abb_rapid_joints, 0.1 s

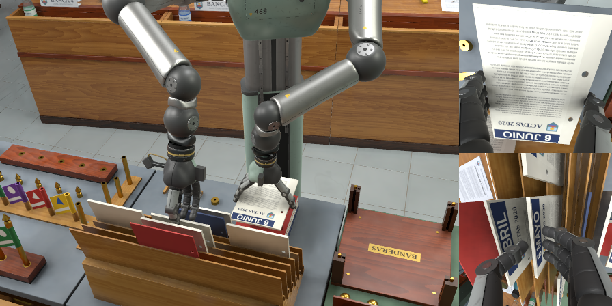R joints 107 31 -125 76 -61 3 -23, 702 -299 310, 28 -12 -95, -89 35 -31, 22, tips 0 -21 144, 23 19 147, 0 19 147, -23 19 147. L joints 71 -3 -101 70 -73 -12 51, 464 -84 114, -3 -3 -100, 37 93 -4, 126, tips 0 83 140, 23 -80 144, 0 -80 143, -23 -80 143. Torso joints 888. Base. Camera 1560 -166 1165, -78 -1 -62, 4 100 -6
T_ROB_R: MoveAbsJ [106.7,31.0,-124.7,76.0,-61.1,3.0,-22.7], vmax, fine, tool0;
T_ROB_R: g_MoveTo 21.8;
T_ROB_R: Set_thumb [0.0,-20.8,144.4];
T_ROB_R: Set_index [23.0,19.1,146.8];
T_ROB_R: Set_middle [0.0,18.8,146.8];
T_ROB_R: Set_ring [-23.0,19.1,147.1];
T_ROB_L: MoveAbsJ [71.1,-3.3,-100.9,69.9,-73.3,-12.3,51.2], vmax, fine, tool0;
T_ROB_L: g_MoveTo 126.1;
T_ROB_L: Set_thumb [0.0,83.2,140.3];
T_ROB_L: Set_index [23.0,-80.3,143.5];
T_ROB_L: Set_middle [0.0,-80.2,143.0];
T_ROB_L: Set_ring [-23.0,-80.2,143.0];
Set_torso [888.1];
Set_base [0.0,0.0,0.0];

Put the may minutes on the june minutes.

T_ROB_R: MoveAbsJ [106.0,31.4,-124.7,76.2,-60.1,2.6,-22.7], vmax, fine, tool0;
T_ROB_R: g_MoveTo 22.0;
T_ROB_R: Set_thumb [0.0,-20.9,144.4];
T_ROB_R: Set_index [23.0,19.2,146.8];
T_ROB_R: Set_middle [0.0,18.9,146.8];
T_ROB_R: Set_ring [-23.0,19.2,147.0];
T_ROB_L: MoveAbsJ [71.8,-3.7,-103.1,69.5,-71.4,-10.9,51.8], vmax, fine, tool0;
T_ROB_L: Set_thumb [0.0,64.4,147.5];
T_ROB_L: Set_index [23.0,-69.0,148.2];
T_ROB_L: Set_middle [0.0,-71.0,146.9];
T_ROB_L: Set_ring [-23.0,-69.1,147.6];
Set_torso [889.8];
Set_base [0.0,0.1,0.0];
